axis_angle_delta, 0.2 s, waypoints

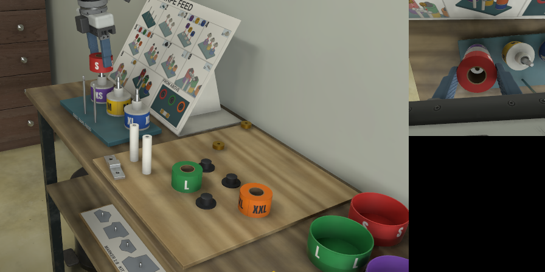R 462 98 946, 12 1 -99, 8 -100 0, 57. Camera 41 -984 1319, 51 73 -45, 84 -54 7

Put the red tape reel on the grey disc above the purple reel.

position: 0.0 0.0 -2.4; rotation: 0.36 -0.93 0.03 0.1; gripper: 4.9
